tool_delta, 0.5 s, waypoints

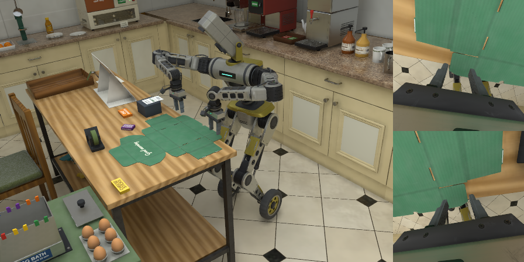R -175 925 2048, 4 100 -7, -56 8 83, 50. L 19 926 1760, -4 100 6, -56 -8 83, 50. Base. Camera 1781, -4 46 88, 100 8 0

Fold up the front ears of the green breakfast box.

R498500526499500500500 L500496526500500500500 B500500500
